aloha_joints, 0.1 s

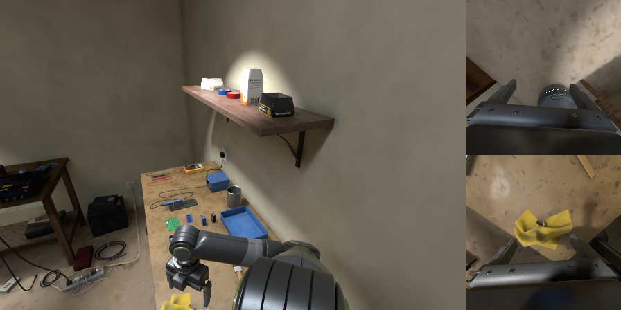R joints -6 51 117 50 -98 112, 359 -433 119, 5 -2 -100, -100 6 -5, 110. L joints 44 8 50 10 -93 5, 641 233 58, 0 0 -100, 0 -100 0, 110. Torso joints 789. Head -69 24. Camera 89 -88 754, 33 -85 -41, -93 -36 0
[0.765, 0.141, 0.870, 0.170, -1.616, 0.086, 1.00, -0.109, 0.887, 2.034, 0.864, -1.711, 1.955, 1.00, 0.789, -1.202, 0.421]

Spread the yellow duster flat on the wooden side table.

[0.764, 0.140, 0.871, 0.169, -1.617, 0.086, 1.00, -0.087, 0.800, 2.008, 0.809, -1.772, 1.981, 1.00, 0.789, -1.202, 0.421]
